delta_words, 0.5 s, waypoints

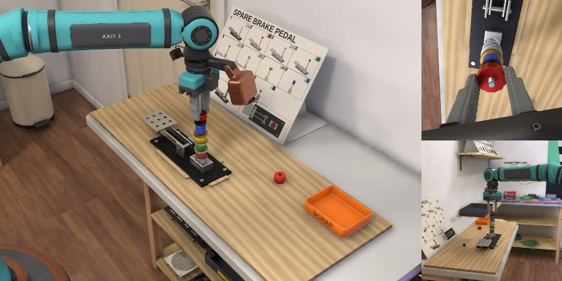R -33 696 1128, 0 100 0, 53 0 85, 32. Camera 887, -1 57 82, 100 1 0

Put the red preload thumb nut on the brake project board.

R left 1 ccw 73 close 32
